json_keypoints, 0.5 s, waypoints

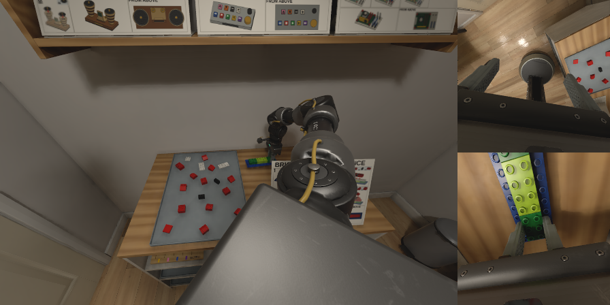R 285 -770 47, 0 0 -100, 70 -72 -1, 30. L 585 185 484, 0 0 -100, 0 -100 0, 110. Base. Head -54 41. Camera 99 -69 693, 44 -61 -66, -81 -58 0
{"right": {"points": [285.9, -769.9, 167.3, 267.8, -751.5, 47.4, 302.9, -787.6, 47.2]}, "left": {"points": [585.3, 185.0, 604.1, 585.2, 120.0, 484.1, 585.2, 250.0, 484.1]}, "base": [0.0, 0.0, 0.000], "head": [-0.950, 0.721]}

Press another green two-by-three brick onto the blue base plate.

{"right": {"points": [284.3, -769.2, 147.4, 276.9, -761.6, 27.5, 290.9, -776.0, 27.4]}, "left": {"points": [585.4, 184.8, 604.0, 585.3, 119.7, 484.0, 585.3, 249.7, 484.0]}, "head": [-0.948, 0.721]}
